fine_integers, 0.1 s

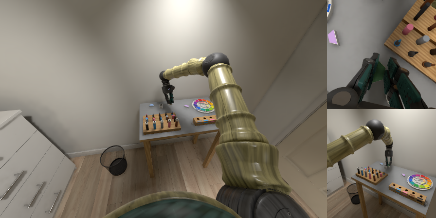R 847 -452 97, -38 -8 -92, -8 100 -5, 22. Camera 129 -38 666, 71 -34 -62, -43 -90 0
84662,-45173,9735,920,-27502,938,2163

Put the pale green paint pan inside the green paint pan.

82197,-50457,9811,-3802,-27162,235,1190
